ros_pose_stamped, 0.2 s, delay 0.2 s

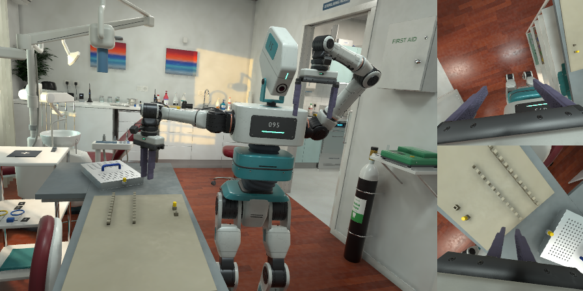R 230 -519 101, 0 -1 -100, -67 -75 1, 27. L 286 103 400, 0 0 -100, 0 -100 0, 128. Base. Camera 1389 -388 497, -97 12 -21, 11 99 9
right_pose: {position: {x: 0.2301, y: -0.5193, z: 0.1011}, orientation: {x: 0.934, y: -0.357, z: 0.000, w: 0.005}}
right_gripper: {position: 0.0275}
left_pose: {position: {x: 0.2865, y: 0.1032, z: 0.4000}, orientation: {x: -1.000, y: 0.000, z: 0.000, w: 0.000}}
left_gripper: {position: 0.1280}
base: {forward: 0.0000, left: 0.0000, turn_left: 0.000}

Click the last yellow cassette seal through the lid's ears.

right_pose: {position: {x: 0.3035, y: -0.4441, z: 0.0974}, orientation: {x: 0.934, y: -0.357, z: 0.000, w: 0.002}}
left_pose: {position: {x: 0.2867, y: 0.1033, z: 0.3997}, orientation: {x: -1.000, y: 0.000, z: 0.000, w: 0.000}}
base: {forward: 0.0002, left: 0.0000, turn_left: 0.000}
